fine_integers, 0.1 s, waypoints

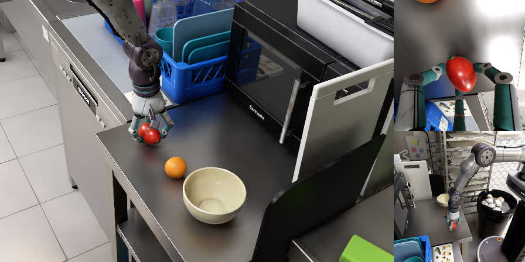R 507 3 33, 10 0 -99, -65 75 -7, 46, tips 0 -29 123, 27 15 123, -25 15 123. Camera 102 -719 733, 46 62 -64, 84 -54 8
50674,298,3313,-10694,28511,-558,4567,0,-2892,12271,2654,1532,12251,-2515,1452,12281

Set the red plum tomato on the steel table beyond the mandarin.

51054,322,2706,-10700,28528,-608,3116,0,-2034,12007,1476,902,11850,-1329,960,11977
